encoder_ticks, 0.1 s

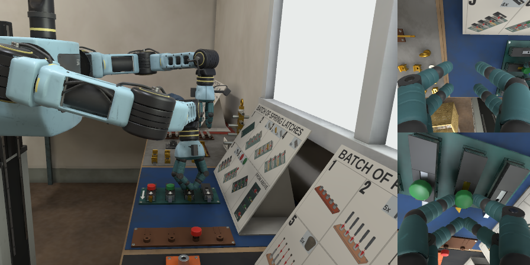R joints 76 12 -93 87 -110 96 -119, 451 -29 48, 6 -23 -97, 97 26 0, 18, tips 18 -17 130, 19 18 131, -19 5 127, -19 -6 127. L joints 93 45 -87 94 -88 95 -40, 507 197 189, 0 -1 -100, 0 -100 1, 30, tips 19 23 131, 19 -23 131, -19 -23 131, -19 23 131. Torso joints 663. Base. Camera 371 -888 419, 11 97 -24, 99 -10 4
2918,2183,988,3038,798,3135,697,18,18,-17,130,19,18,131,-19,5,127,-19,-6,127,3105,2557,1063,3118,1051,3127,1589,30,19,23,131,19,-23,131,-19,-23,131,-19,23,131,663,0,0,2048

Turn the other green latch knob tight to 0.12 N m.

2881,2166,1042,2973,845,3186,1068,4,18,-1,125,19,-7,120,-19,-5,121,-19,5,121,3105,2557,1063,3118,1051,3127,1589,30,19,24,131,19,-23,131,-19,-24,131,-19,23,131,664,0,0,2048
